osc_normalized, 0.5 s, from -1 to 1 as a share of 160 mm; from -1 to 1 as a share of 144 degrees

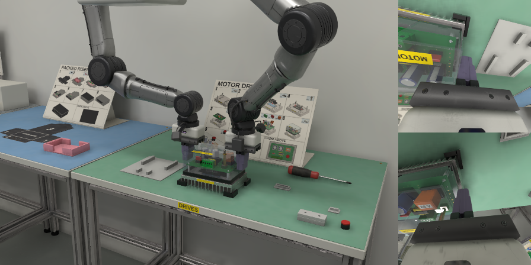R 130 -331 933, 1 -1 -100, 18 -98 1, 0. L 96 -142 928, 1 2 -100, -18 98 2, 0. Base. Camera -798 -924 1349, 74 61 -28, 64 -77 1

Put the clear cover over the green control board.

[0.028, -0.147, -0.015, -0.002, 0.002, -0.002, 0.99, -0.019, 0.125, -0.015, -0.002, 0.002, -0.002, 1.00, 0.000, 0.000, 0.000]
